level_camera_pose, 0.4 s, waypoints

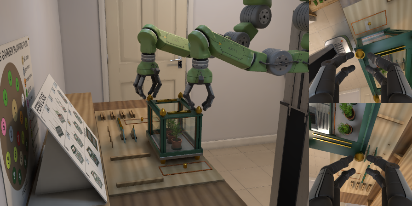R -34 325 1293, -4 100 8, -87 0 -49, 31, tips 18 -24 147, 18 23 147, -18 21 147, -18 -21 147. L 165 325 1114, 0 100 8, -99 0 10, 30, tips 18 23 147, 18 -23 147, -18 -21 146, -18 21 146. Base. Camera 550, 0 27 96, 100 1 0
R492581573496600508413500451031t500500500i500500500m500500500r500500500 L541581529500600508401500510030t500500500i500500500m500500500r500500500 B500500500

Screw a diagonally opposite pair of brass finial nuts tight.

R490581570491600502483501401027t500503499i500499500 L538581528493600506429499429028t500499500i500501500
